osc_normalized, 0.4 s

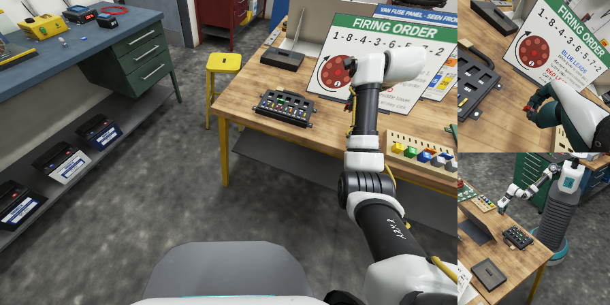R 609 -451 116, 0 0 -100, 88 -48 0, 4, tips 15 37 124, 23 57 126, 7 56 126, -10 42 56, -22 42 51. Base. Camera 103 -5 531, 59 -1 -81, -1 -100 0

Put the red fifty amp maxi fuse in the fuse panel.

[0.280, 0.524, 0.026, 0.004, -0.004, 0.019, 1.00, 0.000, 0.000, 0.000, 0.000, 0.000, 0.000, 0.000, 0.000, 0.000, 0.000, 0.000, 0.000, 0.000, 0.000, 0.000, 0.000, 0.000, 0.000]
